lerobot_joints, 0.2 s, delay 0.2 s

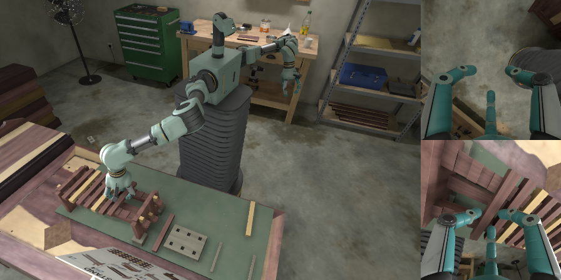R joints 117 54 92 81 -95 -74 62, 25 -757 171, -15 -3 -99, -97 -17 15, 35, tips 0 -28 147, 20 13 145, -20 13 145. L joints 101 60 -81 138 -123 113 -57, 386 238 274, 26 -5 -97, -14 -99 2, 59, tips 0 37 146, 33 -19 147, -33 -19 147. Torso joints 334. Base. Camera 600 -1051 969, -37 64 -67, 85 52 3
{"right_j1.pos": 117.0, "right_j2.pos": 54.2, "right_j3.pos": 91.7, "right_j4.pos": 80.8, "right_j5.pos": -95.1, "right_j6.pos": -74.2, "right_j7.pos": 62.1, "right_grip.pos": 24, "right_thumb_x.pos": 0.0, "right_thumb_y.pos": -28.0, "right_thumb_z.pos": 146.8, "right_index_x.pos": 20.3, "right_index_y.pos": 12.6, "right_index_z.pos": 145.3, "right_middle_x.pos": -20.3, "right_middle_y.pos": 12.7, "right_middle_z.pos": 145.3, "left_j1.pos": 101.1, "left_j2.pos": 59.5, "left_j3.pos": -80.7, "left_j4.pos": 137.7, "left_j5.pos": -123.4, "left_j6.pos": 113.1, "left_j7.pos": -56.5, "left_grip.pos": 42, "left_thumb_x.pos": 0.0, "left_thumb_y.pos": 37.3, "left_thumb_z.pos": 146.2, "left_index_x.pos": 32.8, "left_index_y.pos": -18.8, "left_index_z.pos": 146.7, "left_middle_x.pos": -32.8, "left_middle_y.pos": -18.8, "left_middle_z.pos": 146.7, "t1.pos": 333.8, "forward.pos": 0.0, "left.pos": 0.0, "turn_left.pos": 0.0}

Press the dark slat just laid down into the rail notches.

{"right_j1.pos": 130.8, "right_j2.pos": 47.4, "right_j3.pos": 85.2, "right_j4.pos": 113.4, "right_j5.pos": -66.8, "right_j6.pos": -65.3, "right_j7.pos": 17.4, "right_grip.pos": 29, "right_thumb_x.pos": 0.0, "right_thumb_y.pos": -28.6, "right_thumb_z.pos": 146.3, "right_index_x.pos": 24.6, "right_index_y.pos": 14.5, "right_index_z.pos": 145.9, "right_middle_x.pos": -25.3, "right_middle_y.pos": 14.7, "right_middle_z.pos": 146.8, "left_j1.pos": 101.1, "left_j2.pos": 59.5, "left_j3.pos": -80.7, "left_j4.pos": 137.8, "left_j5.pos": -123.4, "left_j6.pos": 113.1, "left_j7.pos": -56.4, "left_grip.pos": 42, "left_thumb_x.pos": 0.0, "left_thumb_y.pos": 37.5, "left_thumb_z.pos": 146.3, "left_index_x.pos": 32.9, "left_index_y.pos": -18.8, "left_index_z.pos": 146.8, "left_middle_x.pos": -32.9, "left_middle_y.pos": -18.8, "left_middle_z.pos": 146.8, "t1.pos": 333.8, "forward.pos": -0.1, "left.pos": 0.0, "turn_left.pos": 0.0}
